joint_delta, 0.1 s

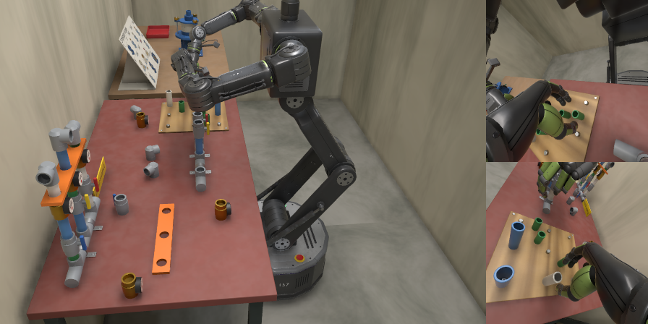R joints 57 84 -75 111 109 -46 -51, 380 -320 898, 1 0 -100, 44 90 1, 43, tips 15 18 124, 24 75 126, 6 76 126, -10 41 66, -22 39 59. L joints 75 11 -85 94 106 -71 -57, 322 -92 932, -1 0 -100, 70 71 -1, 42, tips 15 -19 124, 24 -76 125, 6 -76 125, -10 -40 67, -22 -39 60. Torso joints 441. Base. Camera 351 1478 1702, -10 -82 -57, -99 10 2

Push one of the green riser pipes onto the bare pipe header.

R495496497495497503497501t500500500m500500500r500500500l500500500 L468458473460460544508501t500500500i500500500m500500500r500500500l500500500 B500500500
